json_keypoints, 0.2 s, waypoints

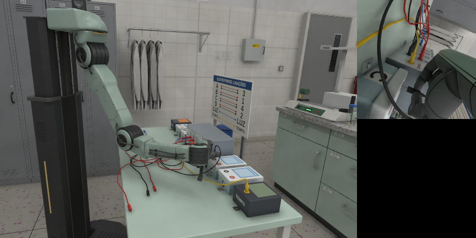R 657 42 99, 65 71 -29, -73 68 3, 0, tips 21 43 129, 25 66 132, 8 54 75, -14 52 67. Base. Camera 680 -1023 528, -18 95 -25, 98 20 3
{"arm": {"points": [579.5, -42.6, 133.7, 664.4, 35.4, 99.0, 649.8, 49.0, 99.6], "thumb": [21.4, 42.6, 129.0], "index": [24.9, 65.9, 131.5], "middle": [8.0, 54.1, 75.0], "ring": [-14.3, 52.5, 66.5]}, "base": [0.0, 0.0, 0.000]}

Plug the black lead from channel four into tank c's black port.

{"arm": {"points": [579.5, -42.6, 130.3, 664.6, 35.2, 95.4, 649.7, 49.1, 96.0], "thumb": [23.3, 51.0, 125.6], "index": [26.4, 57.7, 127.1], "middle": [8.0, 54.1, 74.9], "ring": [-14.3, 52.5, 66.4]}}
